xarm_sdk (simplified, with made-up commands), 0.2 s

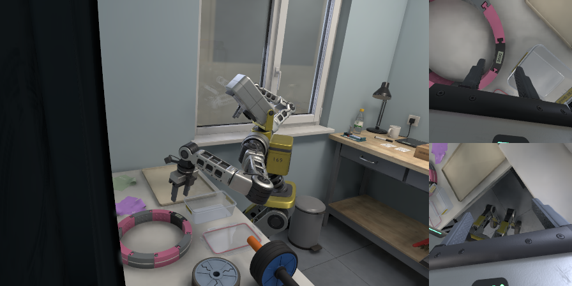R 240 -267 329, 38 40 -83, 37 -89 -26, 110. L 281 468 141, 20 -7 -98, -38 -93 -1, 56. Base. Camera -124 1368 705, 27 -91 -32, -95 -31 6
right.set_servo_cartesian([239.8, -266.7, 329.0, -162.4, -29.3, 13.5])
right.set_gripper_position(850)
left.set_servo_cartesian([280.8, 468.0, 141.2, -179.5, -12.4, -22.3])
left.set_gripper_position(430)
base.move(0.0, 0.0, 0.0)

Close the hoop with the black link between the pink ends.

right.set_servo_cartesian([239.7, -266.6, 329.5, -162.4, -29.3, 13.5])
left.set_servo_cartesian([266.3, 473.4, 169.9, -179.7, -12.3, -22.3])
left.set_gripper_position(521)
base.move(-0.2, 0.0, 0.0)
